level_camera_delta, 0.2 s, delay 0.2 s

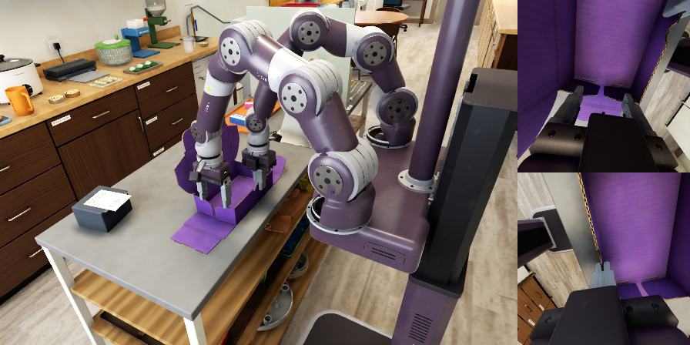R -23 618 907, 0 100 0, -86 0 51, 2. L -155 598 814, -1 100 1, 87 2 -50, 73. Base. Camera 673, -2 53 85, 100 5 0

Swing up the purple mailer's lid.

R499505501500503500520 L499506500499500498501 B500500500
